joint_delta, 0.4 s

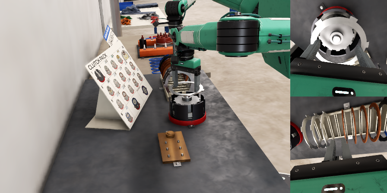R joints 120 55 -118 119 -75 74 -121, 504 -250 1052, 3 10 -99, -1 -100 -10, 16. L joints 100 28 -103 110 -84 77 -54, 507 52 994, -1 -4 -100, 71 -70 2, 90. Torso joints 651. Camera 699 1196 1450, -2 -92 -39, -100 5 -7

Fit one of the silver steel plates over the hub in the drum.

R495484485487484534492500 L483493476501465499501502
